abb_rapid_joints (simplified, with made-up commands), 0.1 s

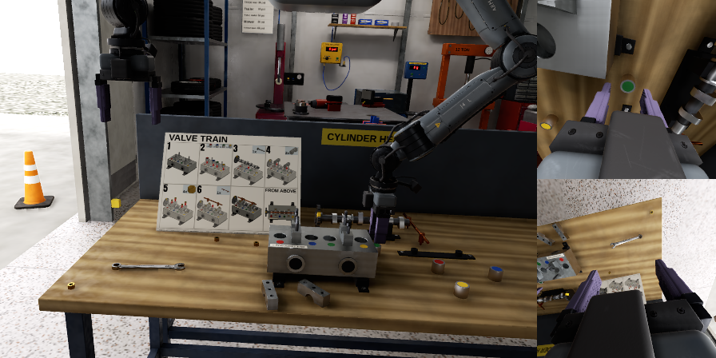R joints -46 114 6 128 -46 -10 135, 294 -397 369, 0 0 -100, 0 -100 0, 94. L joints 22 40 -104 95 -19 -50 26, 111 181 62, 0 0 -100, -100 -1 0, 52. Torso joints 716. Base. Camera 1118 -81 495, -96 -3 -28, -5 100 4
T_ROB_R: MoveAbsJ [-46.3,114.1,6.2,128.0,-45.8,-10.2,135.2], v10, fine, tool0;
T_ROB_R: g_MoveTo 94.0;
T_ROB_L: MoveAbsJ [21.5,40.0,-104.4,94.8,-18.7,-50.3,26.3], v10, fine, tool0;
T_ROB_L: g_MoveTo 51.6;
Set_torso [716.3];
Set_base [0.0,0.0,0.0];

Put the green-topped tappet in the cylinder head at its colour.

T_ROB_R: MoveAbsJ [-46.2,114.1,6.2,128.0,-45.8,-10.2,135.2], v10, fine, tool0;
T_ROB_L: MoveAbsJ [21.5,39.8,-104.4,94.5,-18.7,-50.1,26.3], v20, fine, tool0;
Set_base [-0.1,0.0,0.0];
